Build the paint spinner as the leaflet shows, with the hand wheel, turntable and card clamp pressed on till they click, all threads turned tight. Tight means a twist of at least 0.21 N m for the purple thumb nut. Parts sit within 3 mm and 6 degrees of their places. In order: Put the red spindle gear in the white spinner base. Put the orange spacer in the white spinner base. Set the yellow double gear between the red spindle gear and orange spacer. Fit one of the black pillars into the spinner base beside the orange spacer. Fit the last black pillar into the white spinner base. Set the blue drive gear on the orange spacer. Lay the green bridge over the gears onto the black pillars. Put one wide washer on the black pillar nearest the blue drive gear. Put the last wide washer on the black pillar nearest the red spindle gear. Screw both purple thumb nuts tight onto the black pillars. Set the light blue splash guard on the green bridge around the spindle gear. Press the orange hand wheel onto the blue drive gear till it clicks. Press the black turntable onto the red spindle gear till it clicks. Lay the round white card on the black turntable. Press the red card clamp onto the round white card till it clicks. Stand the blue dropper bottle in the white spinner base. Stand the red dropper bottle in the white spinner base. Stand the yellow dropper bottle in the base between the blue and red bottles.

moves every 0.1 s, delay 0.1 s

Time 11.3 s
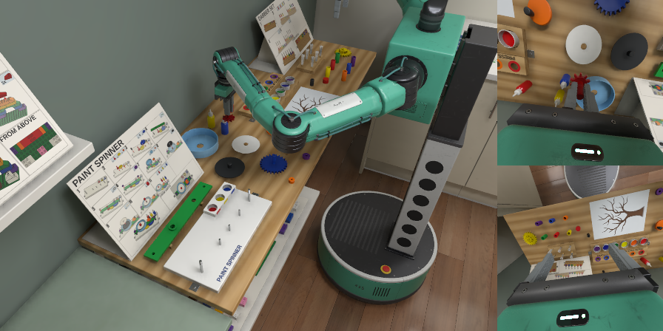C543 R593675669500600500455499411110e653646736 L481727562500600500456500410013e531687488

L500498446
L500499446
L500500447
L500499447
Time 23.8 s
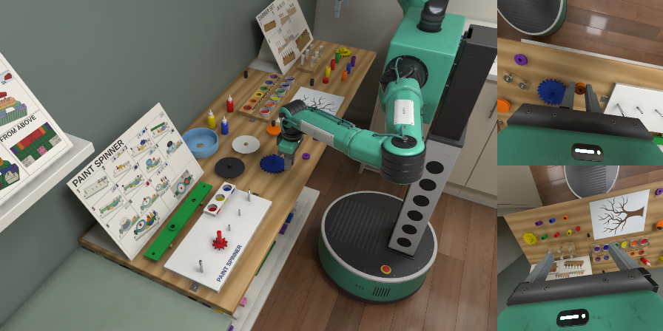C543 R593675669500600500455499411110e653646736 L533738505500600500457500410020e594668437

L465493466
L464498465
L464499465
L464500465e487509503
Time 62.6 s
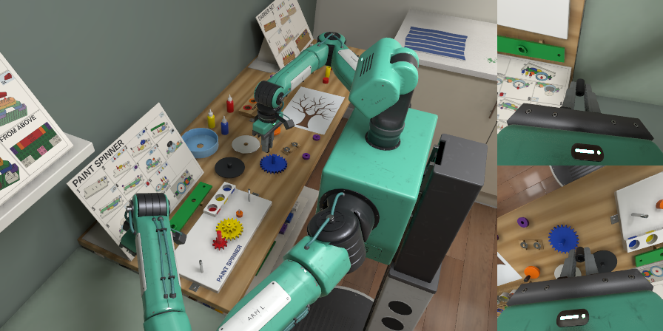C543 R514731518500600500441500419016e570677592 L426727412465592516458499409017e475690317

R481499449499493501500
R483501453499494501500e452499471
R485502457500494501500
R488503468500495500500
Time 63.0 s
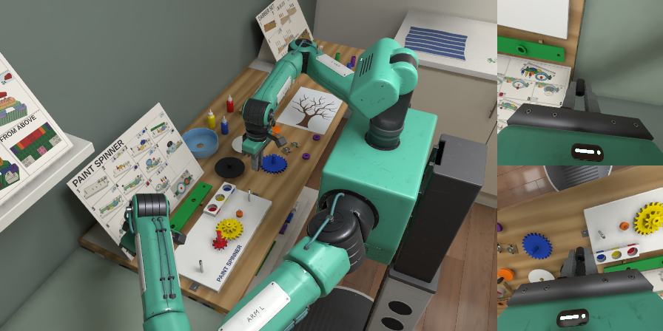C543 R505732495500600500450500414016e545676579 L425727412465592516458499409017e475690317

R492504478499496500500
R496505488
R499505494500499501500
R500504497
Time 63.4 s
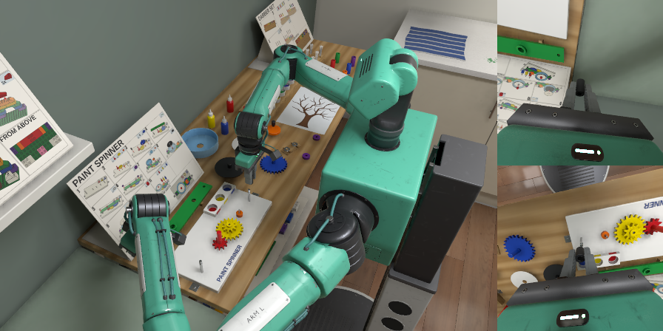C543 R500734484500600500455500411016e535678571 L425727412465592516458499409017e475690317

R501502499
R501501500
hold
hold
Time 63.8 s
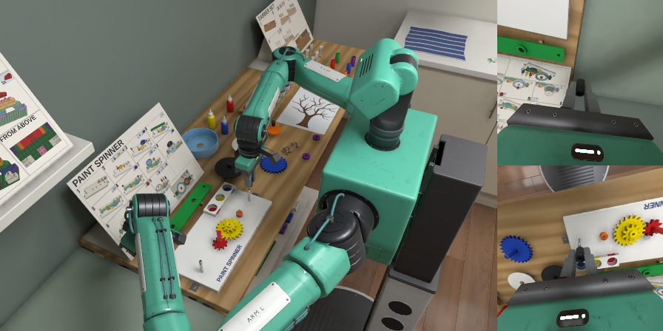C543 R500735483499600500455500411016e534678570 L426727412465592516458499409017e475690317

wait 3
R502500502
R503500502
hold
hold
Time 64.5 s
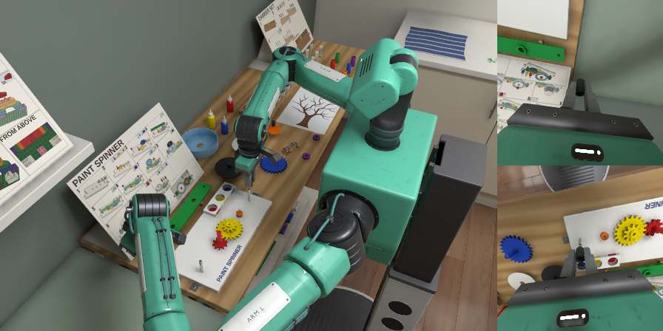C543 R500736483499600500455500411016e534679570 L426727412465592516458499409017e475690317

hold
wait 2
R501504501
R501508502
R501508501
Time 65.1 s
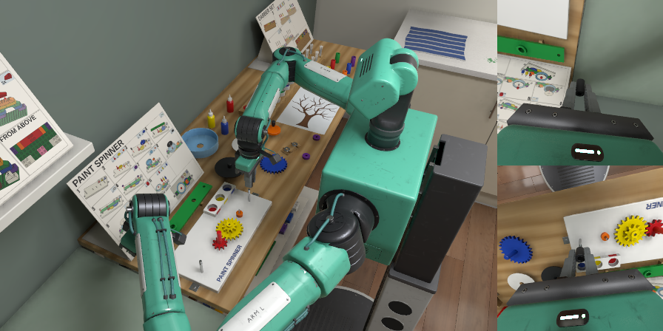C543 R500737483500600500455500411016e534679570 L426727412465592516458499409017e475690317

R501507501
R500506502
R499506502
R500506501
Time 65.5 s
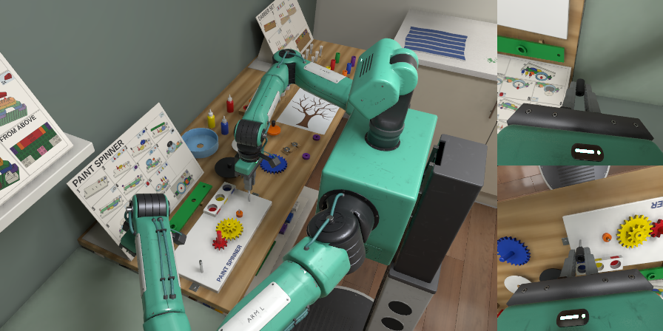C543 R500740484500600500455500411016e534681570 L426727412465592516458499409017e475690317

R502504500
R502502500
hold
hold
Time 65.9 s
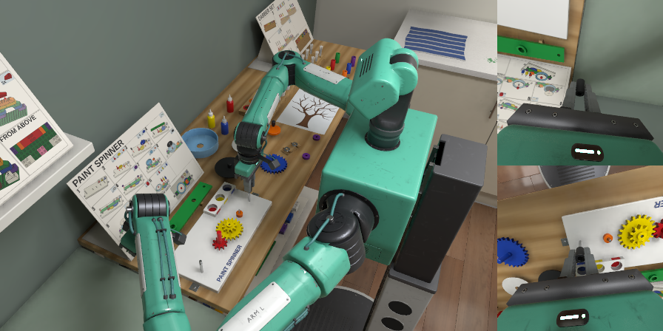C543 R500742484499600500455500411016e534683570 L426727412465592516458499409017e475690317

hold
R502509501
R502519500
R501523500
R502522500
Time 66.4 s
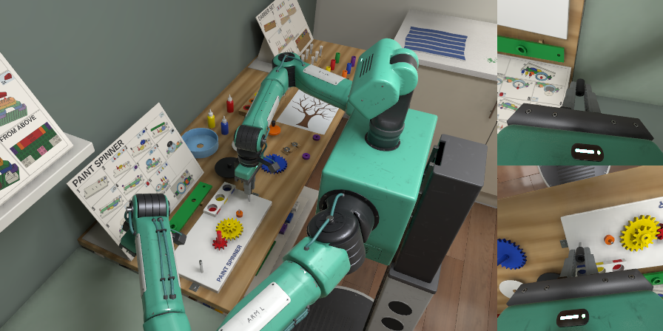C543 R500747484499600500455500411016e534685570 L426727412465592516458499409017e475690317

R502517500
R502511500
R502505500
hold
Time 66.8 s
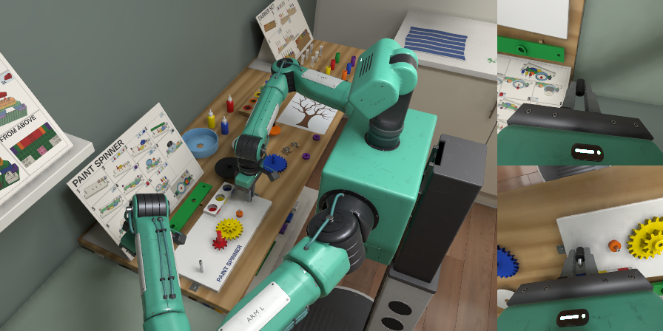C543 R500754484499600500455500411016e535690570 L425727412465592516458499409017e475690317

hold
R502500500499500500510
hold
hold
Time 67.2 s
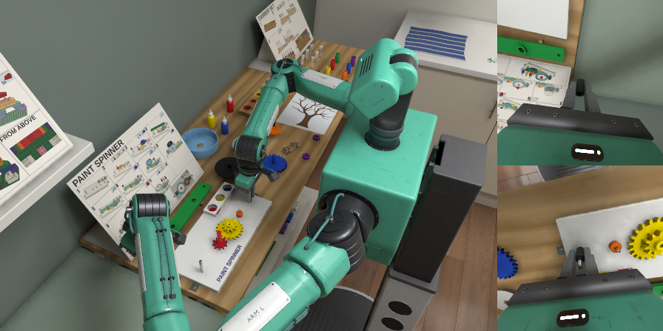C543 R500755484500600500455500411026e535690570 L426727412465592516458499409017e475690317

hold
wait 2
R501486501
R502473502
R504462504
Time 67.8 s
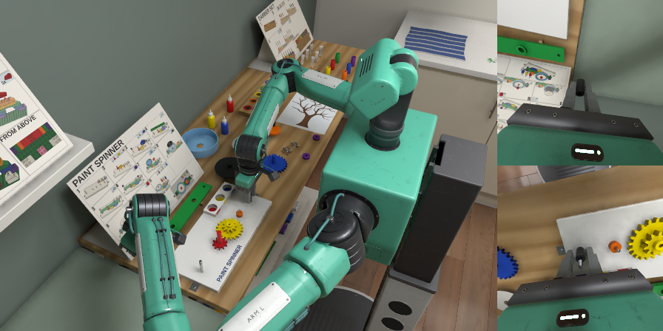C543 R500753484500600499455499411026e535689570 L425727412465592516458499409017e475690317

R507457510e508472509
R516466524500499500500
R524479539500499500519
R528491547500499499500
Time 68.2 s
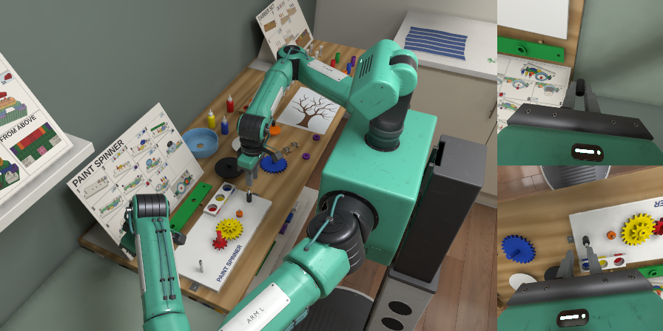C543 R503737489499600499456499410026e540679576 L425727412465592516458500409017e475690317

R529497548500498499500
R529500547
R528500546501499500500e560499524
R528500546501499500500e563499520
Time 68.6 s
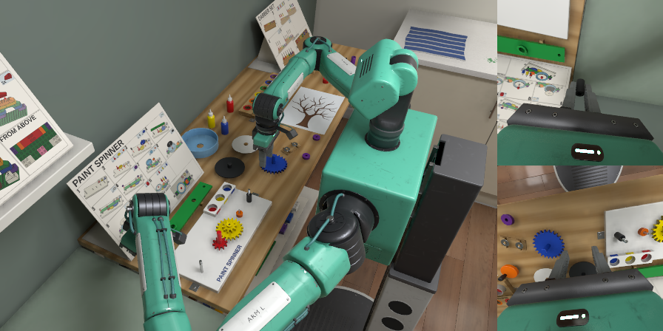C543 R515734510500600499458499409045e565679590 L426727412465592516458499409017e475690317

R529499546500499500500e565500514
R529500546500499500500e567500510
R529499546500499500500
R531499544
